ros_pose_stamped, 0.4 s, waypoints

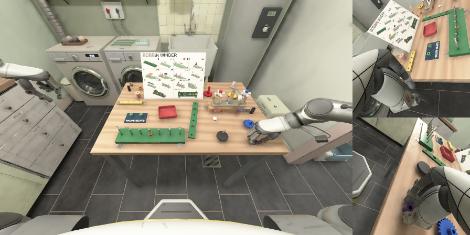R 419 -380 19, 0 0 -100, 17 99 0, 15, tips 16 36 135, 26 67 135, 7 67 135, -11 44 71. L 518 508 202, 0 -1 -100, -58 82 -1, 5, tips 16 -36 134, 17 -66 135, 7 -47 80, -11 -44 71. Base. Head 0 48. Camera 132 0 509, 67 0 -75, 0 -100 0
right_pose: {position: {x: 0.4194, y: -0.3802, z: 0.0194}, orientation: {x: 0.086, y: 0.996, z: 0.002, w: 0.002}}
right_gripper: {position: 0.0155}
right_thumb: {thumb_x: 0.0160, thumb_y: 0.0356, thumb_z: 0.1346}
right_index: {index_x: 0.0260, index_y: 0.0674, index_z: 0.1351}
right_middle: {middle_x: 0.0070, middle_y: 0.0671, middle_z: 0.1353}
right_ring: {ring_x: -0.0107, ring_y: 0.0438, ring_z: 0.0708}
left_pose: {position: {x: 0.5177, y: 0.5083, z: 0.2020}, orientation: {x: -0.302, y: 0.953, z: -0.003, w: 0.000}}
left_gripper: {position: 0.0045}
left_thumb: {thumb_x: 0.0161, thumb_y: -0.0357, thumb_z: 0.1344}
left_index: {index_x: 0.0168, index_y: -0.0661, index_z: 0.1354}
left_middle: {middle_x: 0.0071, middle_y: -0.0468, middle_z: 0.0800}
left_ring: {ring_x: -0.0106, ring_y: -0.0437, ring_z: 0.0708}
base: {forward: 0.0000, left: 0.0000, turn_left: 0.000}
head: {pan: -0.001, tilt: 0.838}

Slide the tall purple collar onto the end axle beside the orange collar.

right_pose: {position: {x: 0.4213, y: -0.3740, z: 0.0311}, orientation: {x: 0.077, y: 0.997, z: 0.002, w: 0.002}}
right_gripper: {position: 0.0000}
right_thumb: {thumb_x: 0.0167, thumb_y: 0.0393, thumb_z: 0.1342}
right_index: {index_x: 0.0257, index_y: 0.0630, index_z: 0.1353}
right_middle: {middle_x: 0.0070, middle_y: 0.0634, middle_z: 0.1352}
right_ring: {ring_x: -0.0107, ring_y: 0.0438, ring_z: 0.0710}
left_pose: {position: {x: 0.5176, y: 0.5084, z: 0.2021}, orientation: {x: -0.302, y: 0.953, z: -0.004, w: 0.000}}
left_gripper: {position: 0.0047}
left_thumb: {thumb_x: 0.0162, thumb_y: -0.0355, thumb_z: 0.1345}
left_index: {index_x: 0.0173, index_y: -0.0663, index_z: 0.1355}
left_middle: {middle_x: 0.0071, middle_y: -0.0468, middle_z: 0.0801}
left_ring: {ring_x: -0.0106, ring_y: -0.0439, ring_z: 0.0706}
base: {forward: 0.0000, left: -0.0001, turn_left: 0.000}
head: {pan: -0.002, tilt: 0.838}
